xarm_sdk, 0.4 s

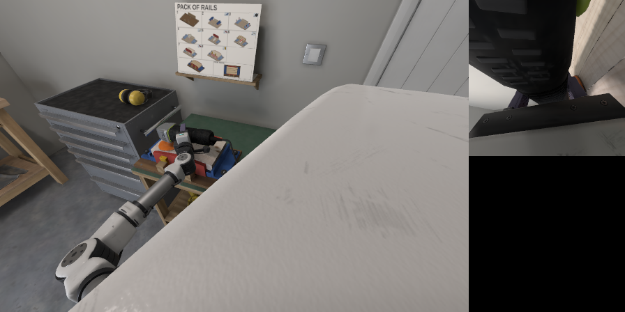R 823 -472 185, 76 -64 -6, -10 -2 -100, 61. Base. Head -52 42. Camera 223 -66 665, 46 -58 -67, -79 -62 0
arm.set_servo_cartesian([822.7, -471.9, 185.1, -93.5, -4.5, -129.8])
arm.set_gripper_position(472)
base.move(0.0, 0.0, 0.0)
head.move(-52.0, 42.0)

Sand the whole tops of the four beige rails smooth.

arm.set_servo_cartesian([801.2, -478.9, 186.4, -94.1, -3.8, -130.0])
arm.set_gripper_position(393)
